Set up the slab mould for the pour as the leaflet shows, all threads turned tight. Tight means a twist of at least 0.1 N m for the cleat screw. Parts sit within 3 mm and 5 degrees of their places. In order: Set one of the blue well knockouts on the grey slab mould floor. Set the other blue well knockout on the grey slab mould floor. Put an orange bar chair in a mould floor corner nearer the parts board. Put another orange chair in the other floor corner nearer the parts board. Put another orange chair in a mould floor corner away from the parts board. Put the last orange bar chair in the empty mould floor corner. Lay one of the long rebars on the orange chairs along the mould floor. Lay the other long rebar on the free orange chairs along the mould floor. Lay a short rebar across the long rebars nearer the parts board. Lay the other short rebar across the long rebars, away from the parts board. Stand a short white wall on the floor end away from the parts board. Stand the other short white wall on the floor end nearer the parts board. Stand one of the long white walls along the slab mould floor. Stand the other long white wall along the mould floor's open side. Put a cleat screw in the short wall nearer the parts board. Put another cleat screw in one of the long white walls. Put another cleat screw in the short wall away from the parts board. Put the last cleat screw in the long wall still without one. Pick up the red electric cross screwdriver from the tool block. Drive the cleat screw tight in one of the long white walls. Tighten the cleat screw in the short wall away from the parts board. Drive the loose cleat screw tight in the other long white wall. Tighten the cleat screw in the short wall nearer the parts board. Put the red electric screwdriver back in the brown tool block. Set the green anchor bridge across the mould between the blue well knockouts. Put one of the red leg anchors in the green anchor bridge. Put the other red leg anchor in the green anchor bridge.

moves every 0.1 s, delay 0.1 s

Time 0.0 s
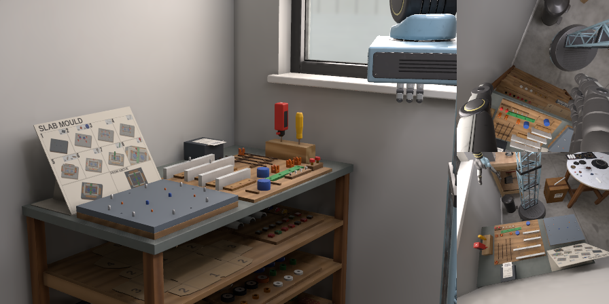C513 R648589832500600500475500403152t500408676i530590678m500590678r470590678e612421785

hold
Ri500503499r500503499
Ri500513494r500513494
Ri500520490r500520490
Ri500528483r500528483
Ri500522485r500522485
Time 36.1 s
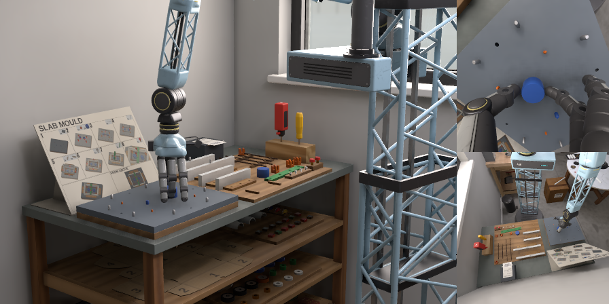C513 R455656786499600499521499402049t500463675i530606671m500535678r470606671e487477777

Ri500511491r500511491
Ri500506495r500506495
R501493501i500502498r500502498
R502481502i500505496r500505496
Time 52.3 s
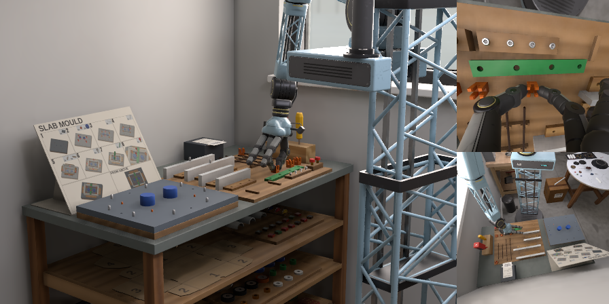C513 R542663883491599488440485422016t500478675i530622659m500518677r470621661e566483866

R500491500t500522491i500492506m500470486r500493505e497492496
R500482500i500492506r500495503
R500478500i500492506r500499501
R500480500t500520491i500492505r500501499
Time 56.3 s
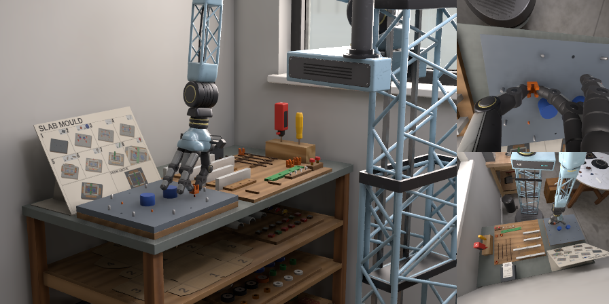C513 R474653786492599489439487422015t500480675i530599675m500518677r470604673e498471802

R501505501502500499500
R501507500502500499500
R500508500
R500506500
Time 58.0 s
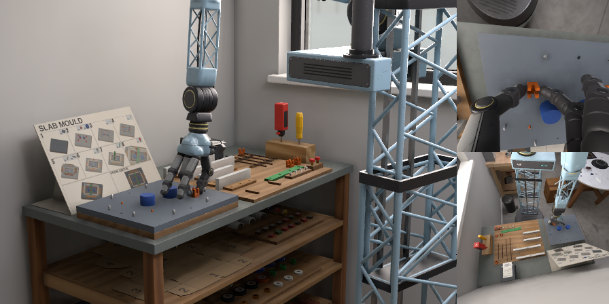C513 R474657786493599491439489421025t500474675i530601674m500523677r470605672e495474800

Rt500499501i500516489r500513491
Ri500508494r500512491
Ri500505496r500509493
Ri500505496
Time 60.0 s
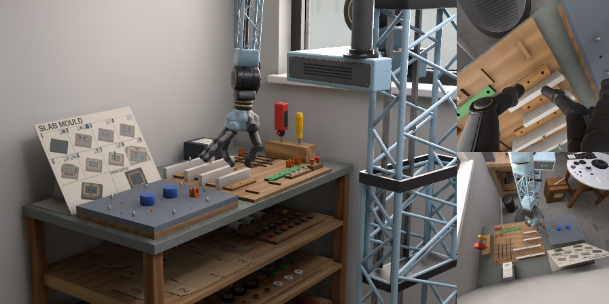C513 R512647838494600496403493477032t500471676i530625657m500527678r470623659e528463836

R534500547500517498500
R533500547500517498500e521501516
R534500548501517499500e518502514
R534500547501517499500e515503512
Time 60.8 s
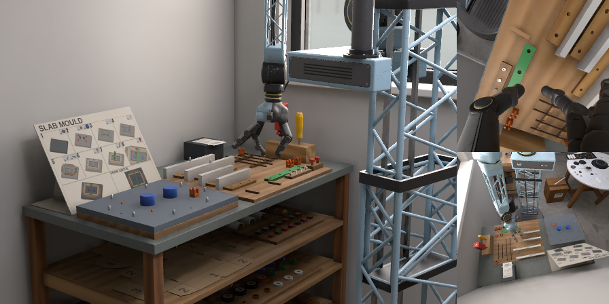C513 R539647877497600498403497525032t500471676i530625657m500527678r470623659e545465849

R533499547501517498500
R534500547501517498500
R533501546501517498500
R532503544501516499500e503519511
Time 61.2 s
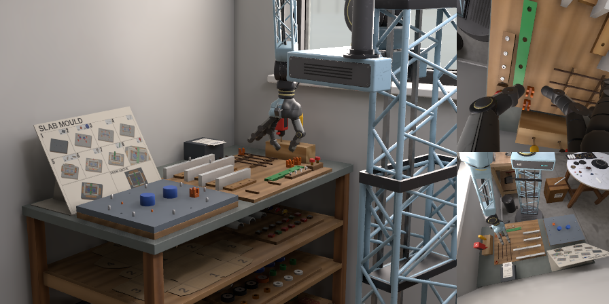C513 R553647896499600499412499548032t500471676i530625657m500527678r470623659e548470853

R529507541501513499500e502522511
R522513531500508499500e505523512
R515517521500504499500e507522512
R508512510e504513507
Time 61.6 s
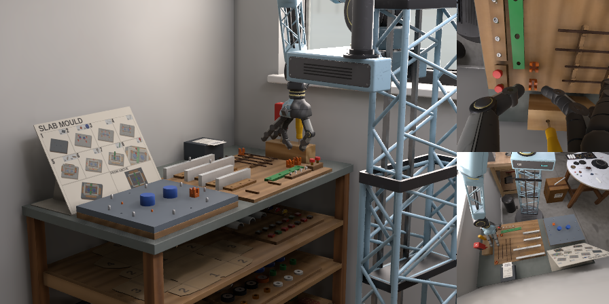C513 R564650911500600499421501562032t500471676i530625657m500527678r470623659e550478858

hold
R500500499501500500500
hold
R500502500
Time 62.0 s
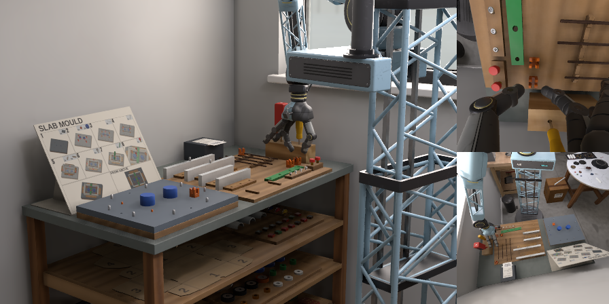C513 R565653912500600500422500562032t500471676i530625657m500527678r470623659e551482860

R500510501
R500520501
R500525500
R499522501
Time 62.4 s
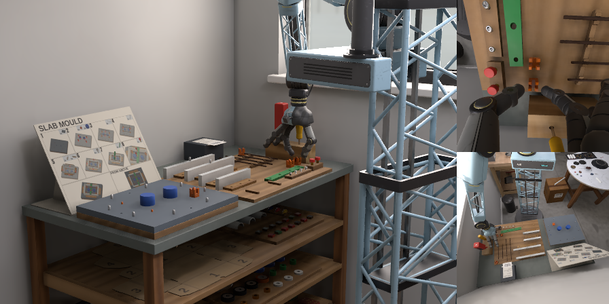C513 R565658913500600500422501562032t500471676i530625657m500527678r470623659e552485861

R500513500
R500504500
hold
Rt500502500m500498500r500502498
Rt500505500m500494500
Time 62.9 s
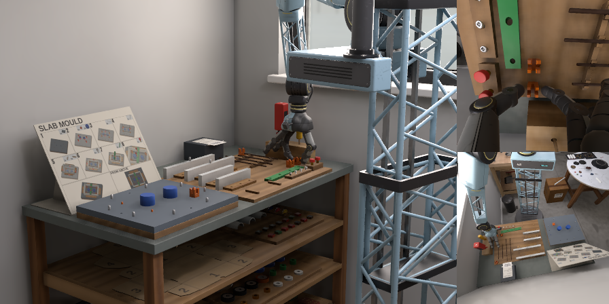C513 R565663913500600500422500562032t500471676i530625657m500527678r470622659e552490863

Rt500505500
Rt500505500m500494500
Rt500505500m500495500
Rt500504499i500499501m500494498
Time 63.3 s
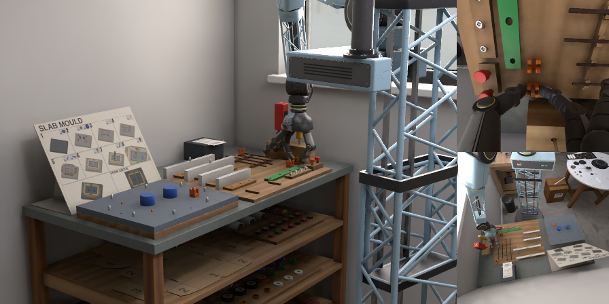C513 R565663913500600500422500562021t500476676i530625657m500520678r470622660e552490863

Rt500512496i500494505m500482493r500499500
Rt500517493i500493506m500474488r500495504
R500498500t500516494i500492506m500477490r500493506
R500491500i500492506m500477490r500494504
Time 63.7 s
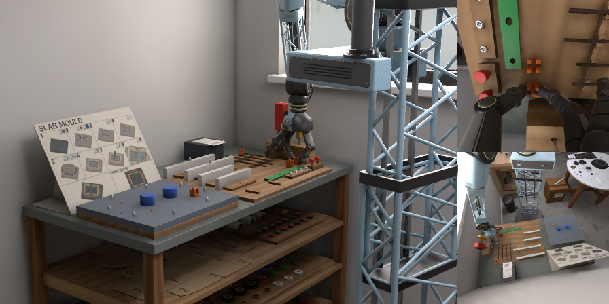C513 R565663913500600500422500562015t500479675i530619661m500518677r470615665e552490863

R500482500i500492506r500495503
R500478500t500514495i500492505m500478491r500496503
R500480499i500492505r500492505
R500488499i500492505r500493504
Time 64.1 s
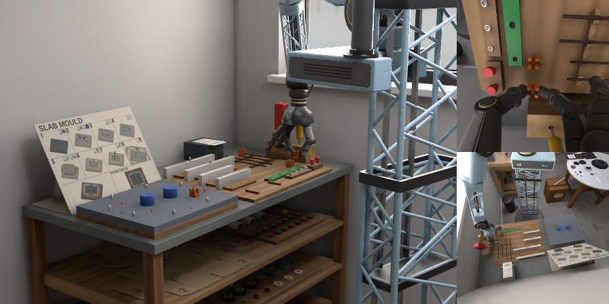C513 R565656913500600500422500562015t500479675i530609668m500518678r470610669e552485862

Ri500492505r500497501
R500500500i500492505r500497501
Rt500513495i500493504m500479491r500495502
R499499499r500493503
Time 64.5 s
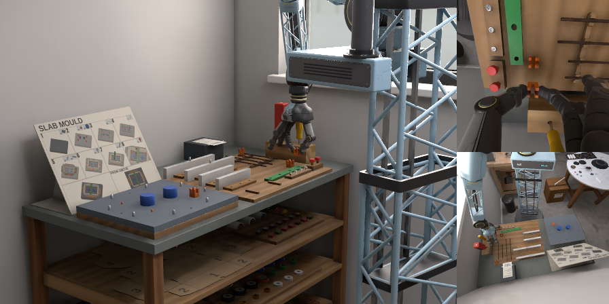C513 R565654913500600500422500562015t500479675i530599675m500518678r470602673e552483861

R492493492r500494503
R483487484e486486488
R472489474e479484483
R463494466e475487481
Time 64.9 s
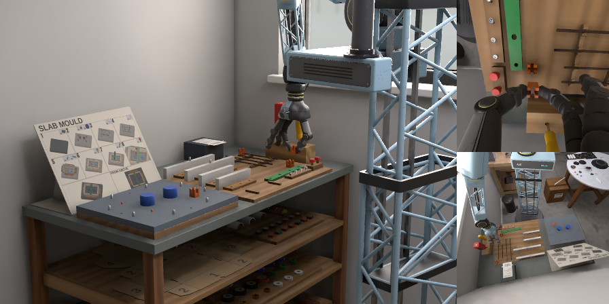C513 R560651909500600500422500562015t500479675i530597676m500518678r470596676e550480859

R459499461i500499500r500498501e473489480
R459499461e473489479
R459499461e473491479
R459499461i500498500e473493478
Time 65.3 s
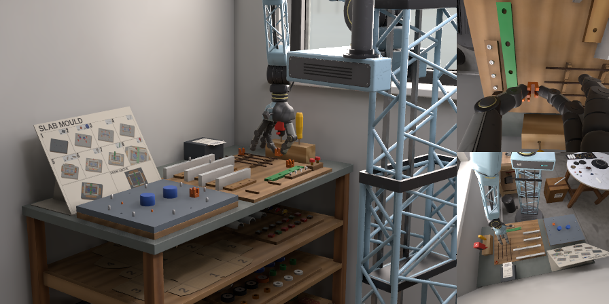C513 R544650893500600500422500562015t500479675i530596676m500518678r470595676e540474851

R459498461e472493476
R458499461499499501500e472494475
R458499461
R459499461
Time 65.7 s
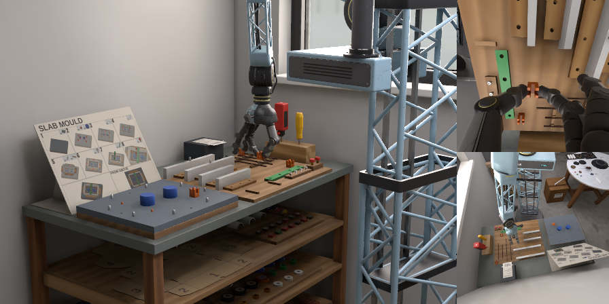C513 R527649877500600500421500562015t500479675i530594676m500518678r470594677e528471841

R460499461
R459499461
R459499461
R459498461e469499461
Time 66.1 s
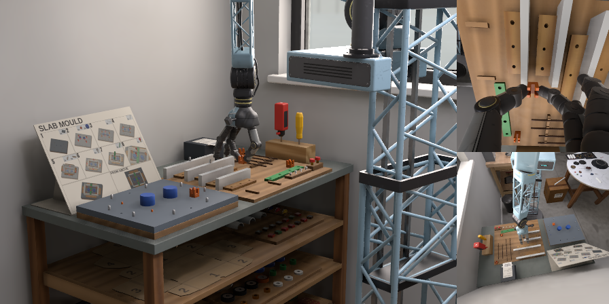C513 R510649862500600500421500562015t500479675i530594676m500518678r470594677e517470830

R459498461
R459499460
R459499461
R460499462
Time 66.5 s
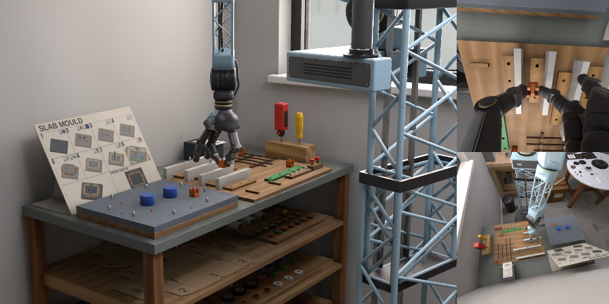C513 R493649846500600500421500562015t500479675i530594676m500518678r470594677e505470813

R459499462e475504452
R459499461
R459499461
R460499460
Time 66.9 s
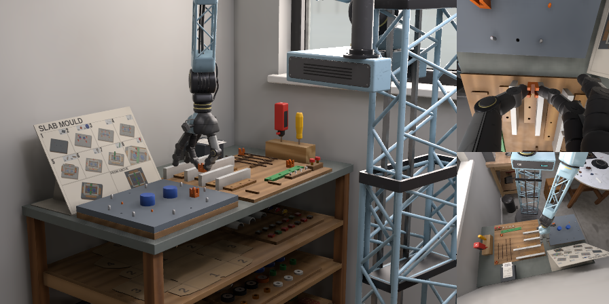C513 R476648830499600500421500562015t500479675i530594676m500518678r470594677e494471794

R460499461e483508451
R460499461e485509451
R462502464e487512456
R466507467e489515463
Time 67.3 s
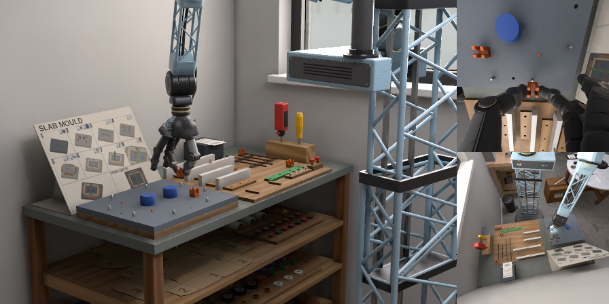C513 R459648814500600500421500562015t500479675i530594676m500518678r470594677e487474774

R474513475
R482516483500500501500
R492512492
hold
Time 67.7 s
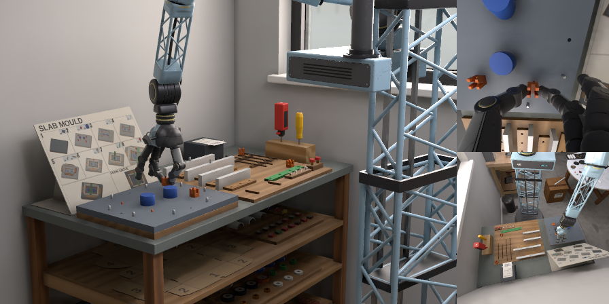C513 R450653805499600500421500562015t500479675i530594676m500518678r470594677e483481762

hold
hold
R500503500
R499505500
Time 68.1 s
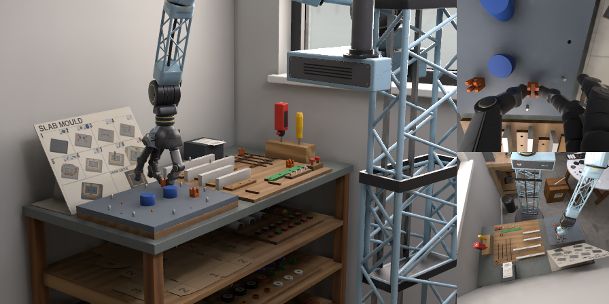C513 R449653805499600500421499562015t500479675i530594676m500518678r470594677e483482762

R499506500501500501500
R500505501
R501504501
hold
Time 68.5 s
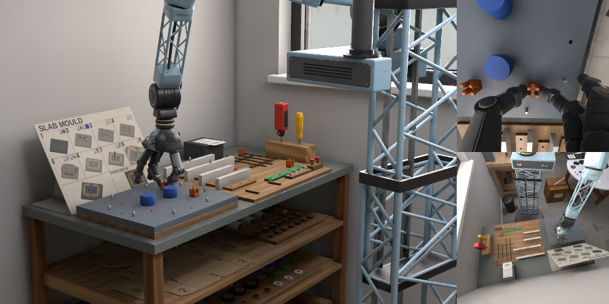C513 R449656805498600501421498562015t500479675i530594676m500518678r470594677e482484763

hold
R500500500t500510496m500484494
Rt500503499m500494498
Rt500499500m500501500
hold
Rt500499500
Rt500499500m500500499
Rt500497500i500504498m500503500r500504498
R500500500t500495500m500505500
Rt500496500
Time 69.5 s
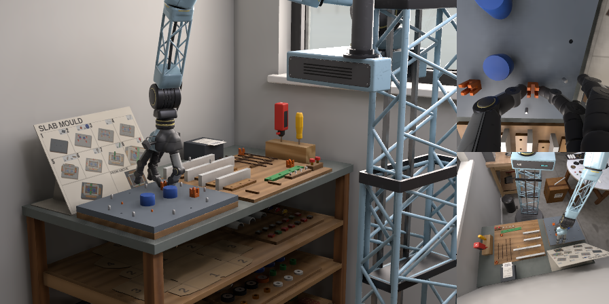C513 R449656805498600501421498562022t500476676i530596675m500521678r470596676e482484763

Rt500498500i500514493r500514492
Ri500519490r500519489
Ri500516490r500519488
Ri500514490r500514489
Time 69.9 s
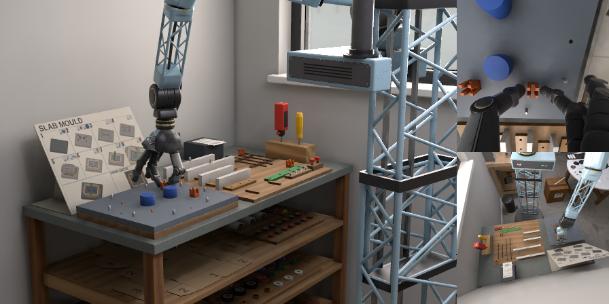C513 R449656805498600501421498562028t500473676i530609669m500525678r470609669e482484763

Ri500510492r500508493
Rr500506495
R501498500t500498500i500503497m500502500
R503488502
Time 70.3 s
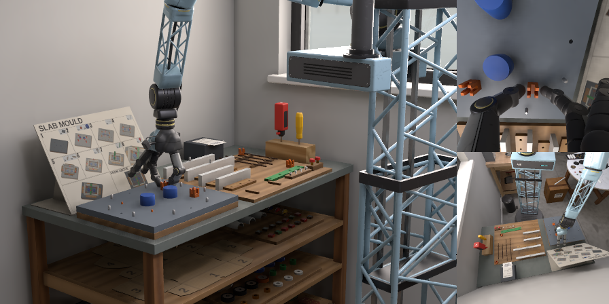C513 R449656805498600501421498562028t500473676i530624658m500525678r470624658e482484763

R507479507500497500500
R520482519500491500500i500504497
R533492531500486499500e511485539
R541499539500483499500i500503497e514488551
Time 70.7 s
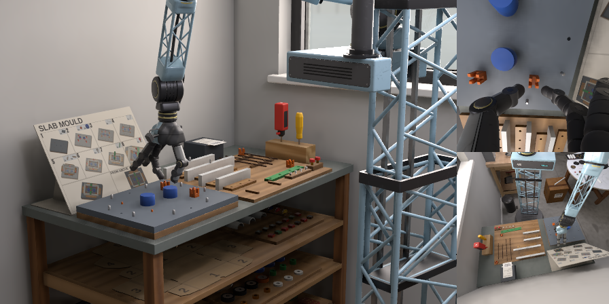C513 R452650808498600501418498557032t500472676i530622660m500527678r470624657e485477767

R542499540500482500500i500501499r500500499e518488556
R543500539500482500500e521489558
R542500539500482500500r500501499
R542500539500483499500r500503497
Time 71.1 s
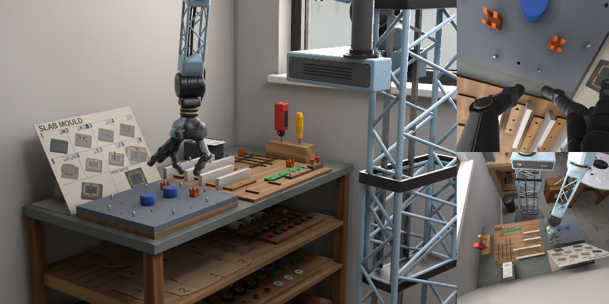C513 R470650823498600501406498535032t500471676i530625657m500527678r470622660e492472789

R542500539500483499500r500503497
R542499538500482500500r500505496
R542499539500482500500r500503497
R542500540500483500500
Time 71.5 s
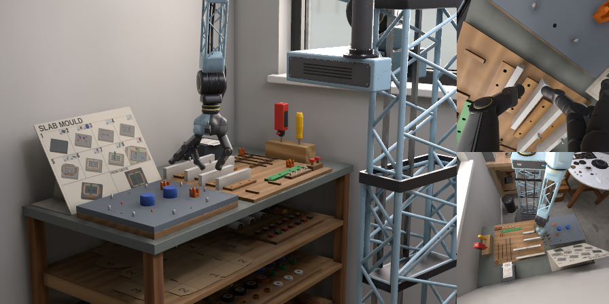C513 R487650839499600500401499510032t500471676i530625657m500527678r470620661e504470812

R542500539500483499500r500504496
R542500539500483499500r500503497
R542500539500482500500
R542500539500482500500e536500535
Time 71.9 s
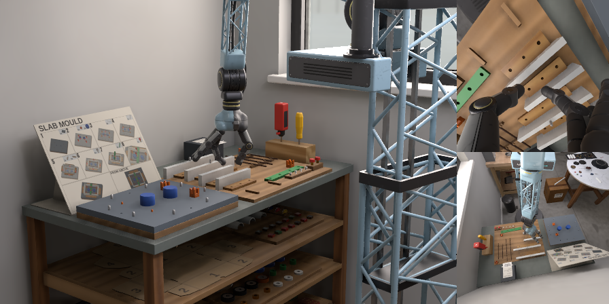C513 R504650855499600500401499485032t500471676i530625657m500527678r470620661e518469830

R543499539501482500500r500503497e536500531
R542500538501483500500
R542500539501483500500r500503497
R543500539500483499500r500503497
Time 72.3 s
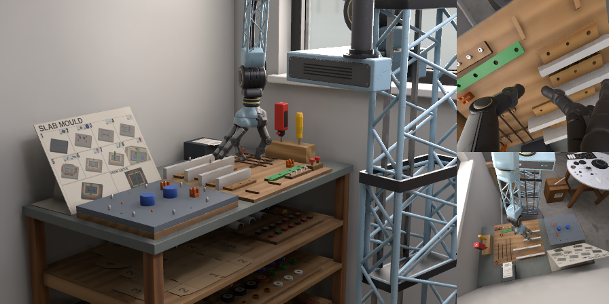C513 R521650870499600500408499460032t500471676i530625657m500527678r470618662e534469844

R542500539500482499500r500503497
R542499539500482500500
R542499539501483500500
R542500539501483500500e538505519
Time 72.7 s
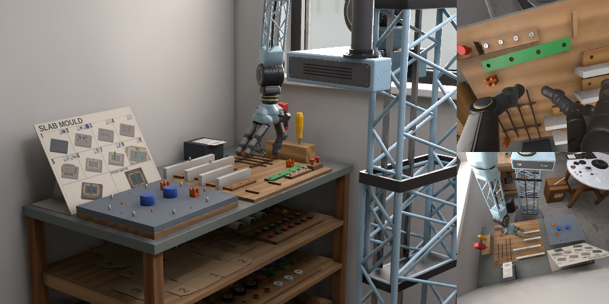C513 R539650886500600499422500438032t500471676i530625657m500527678r470616664e551470855

R539502535501484500500r500506495
R531506528501489500500
R522511519500494500500
R510509509r500505496
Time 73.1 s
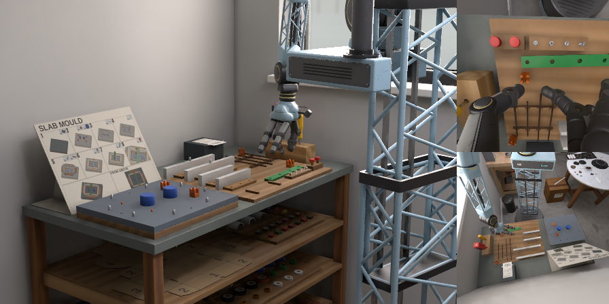C513 R554651900500600500437500422032t500471676i530625657m500527678r470617663e567473863

R502503503r500505496
Rr500505496
Rr500504496
R500502500
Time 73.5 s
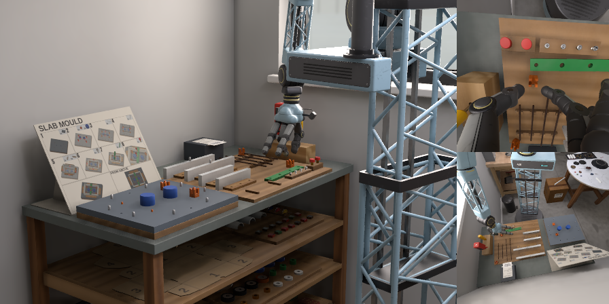C513 R557653903500600500439500421032t500471676i530625657m500527678r470622659e569476864

R500511499r500503497
R500521498
R500525498r500503497
R500522500r500504496
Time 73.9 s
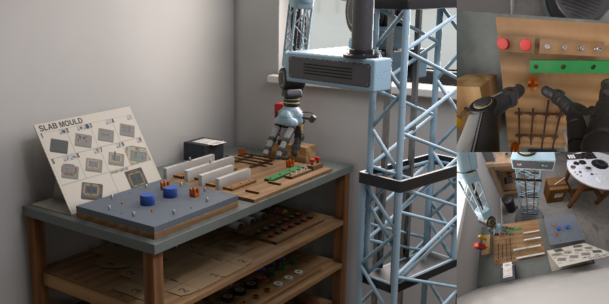C513 R557657902500600500439500421032t500471676i530625657m500527678r470622660e569479866

R500513499
hold
hold
Rt500501500m500499500r500503497
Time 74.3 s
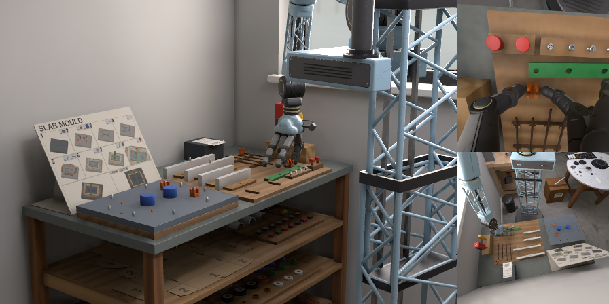C513 R557663902500600500439500421032t500471676i530625657m500527678r470621660e568485867

Rt500505500m500495500
hold
Rt500505500m500495500r500504496
Rt500505500m500495500
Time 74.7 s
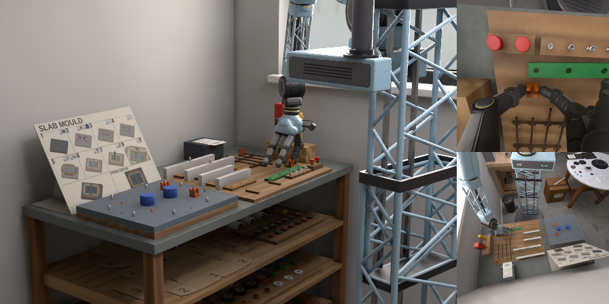C513 R557663902500600500439500421024t500475676i530625657m500523678r470620661e568484867

Rt500505500m500495500
Rt500506498i500497502m500490497r500503497
Rt500516494i500493506m500475489r500500499
R500498500t500523489i500493506m500464481r500497503
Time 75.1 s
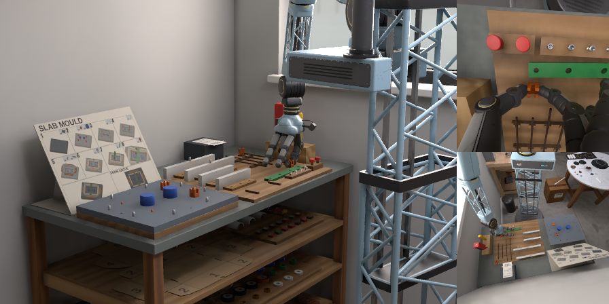C513 R557663902500600500439500421017t500479676i530623658m500519678r470619662e568484867

R500491500t500520491i500492506m500469484r500495504
R500482500i500492506m500471486r500495504
R500478500t500518493i500492506m500472487r500494504
R500481500i500492505
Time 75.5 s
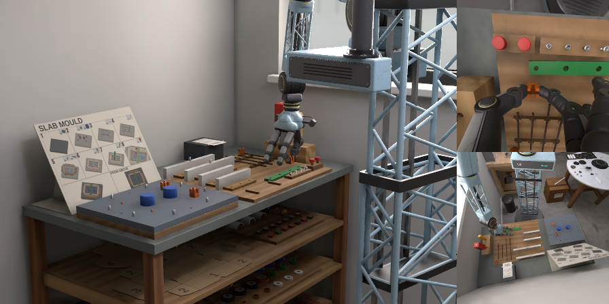C513 R557658902500600500439500421014t500480675i530614666m500518677r470613667e569481866

R500489500i500492505r500497502
R500496500t500517493i500492505m500473487
Ri500492505m500473488r500502498
Ri500492504m500474488
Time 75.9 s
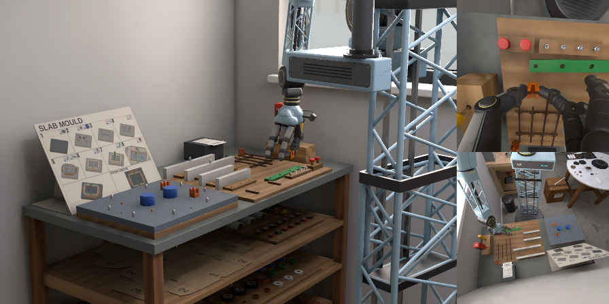C513 R557654902500600500439500421015t500480675i530604672m500518677r470605672e569477865

R499498499
R495489492
R488481484i500497501
R479480471
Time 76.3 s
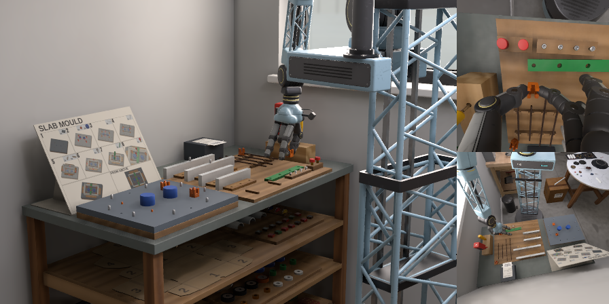C513 R555651899500600500439500421015t500480675i530597675m500518677r470602674e568472863

R472486461
R468494456
R466498454
R466499453
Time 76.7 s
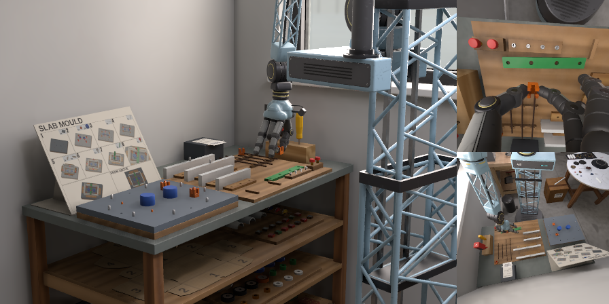C513 R544647885500600500439500421015t500480675i530595676m500518677r470602674e559467857

R466499453
R467499453499500500500
R467499454
R466499454
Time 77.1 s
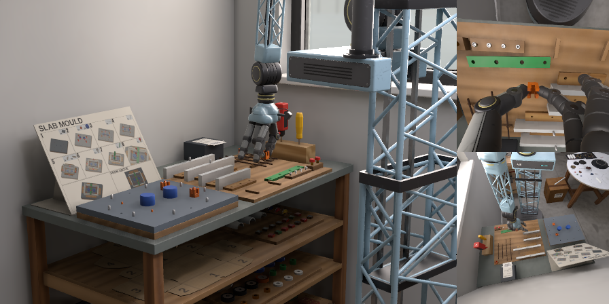C513 R531646866500600500438500421015t500480675i530595676m500518677r470602674e544464848

R466499453
R466499453
R467499454
R467499454499500500500
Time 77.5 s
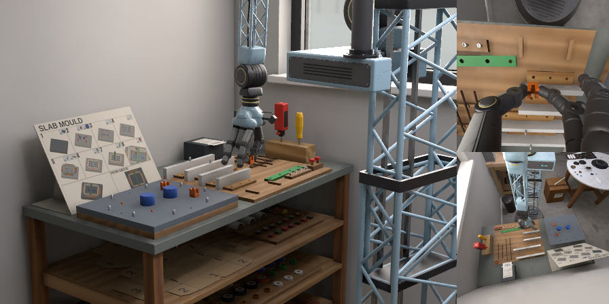C513 R517646847500600500438500421015t500480675i530595676m500518677r470602674e530463837

R466499454
R466499454
R467499453
R467498453
